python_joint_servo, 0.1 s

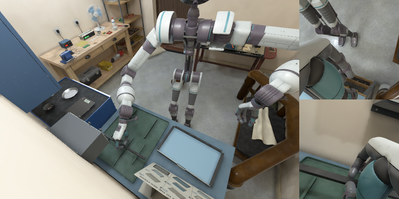R joints 35 40 -37 92 14 -43 61, 791 -263 85, 36 23 -91, 92 -23 30, 2, tips 24 42 133, 27 72 136, 9 56 79. L joints 83 88 -91 124 91 -77 -108, 412 463 210, 39 24 -89, 69 56 46, 25, tips 21 -35 153, 30 -81 155, 6 -81 155. Torso joints 565. Base. Camera 1038 142 992, -59 -33 -74, -38 92 -10
right.servo_j([0.605, 0.694, -0.651, 1.609, 0.241, -0.752, 1.065])
right.gripper.move(0.002)
right.move_thumb(0.024, 0.042, 0.133)
right.move_index(0.027, 0.072, 0.136)
right.move_middle(0.009, 0.056, 0.079)
left.servo_j([1.441, 1.541, -1.583, 2.169, 1.588, -1.345, -1.883])
left.gripper.move(0.025)
left.move_thumb(0.021, -0.035, 0.153)
left.move_index(0.030, -0.081, 0.155)
left.move_middle(0.006, -0.081, 0.155)
torso.move(0.565)
base.move(0.000, 0.000, 0.000)

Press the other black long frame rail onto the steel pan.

right.servo_j([0.483, 0.630, -0.586, 1.747, -0.050, -0.738, 1.193])
right.gripper.move(0.000)
right.move_thumb(0.026, 0.052, 0.129)
right.move_index(0.028, 0.063, 0.131)
right.move_middle(0.009, 0.056, 0.078)
left.move_thumb(0.022, -0.036, 0.153)
left.move_middle(0.005, -0.081, 0.155)
